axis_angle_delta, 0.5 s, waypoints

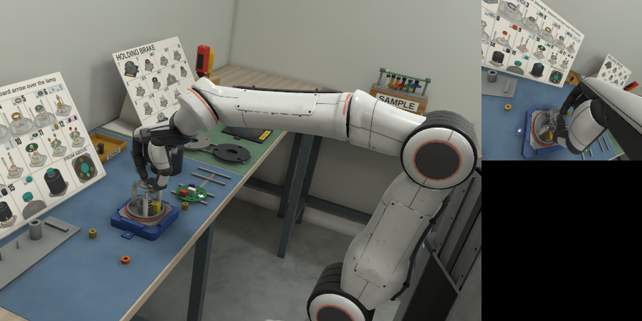R 483 -264 957, 6 -4 -100, 61 -79 7, 2, tips 24 49 155, 26 81 157, 9 64 89, -14 60 80, -31 59 72. Base. Camera 355 604 1489, -8 -89 -45, -99 2 14

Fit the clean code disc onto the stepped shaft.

position: 0.0 0.0 -0.2; rotation: -0.71 0.66 -0.26 0.6; gripper: 0.1; thumb: 0.1 0.6 -0.2; index: 0.1 -0.5 -0.3; middle: 0.0 0.0 0.0; ring: 0.0 0.0 0.0; little: 0.1 -0.1 0.1
base: 0.0 0.0 0.0
